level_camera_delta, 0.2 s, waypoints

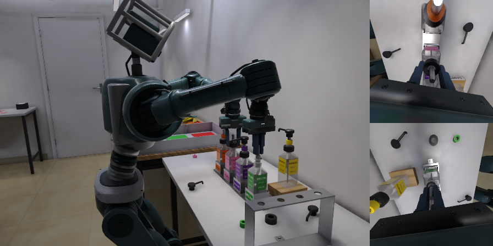R 257 319 952, 0 100 0, -93 0 -36, 11. L 200 347 1156, 2 100 0, 100 -2 8, 36. Base. Camera 524, -1 21 98, 100 4 0

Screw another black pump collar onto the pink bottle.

R500512500500500500489 L500502500500500500464 B500500500
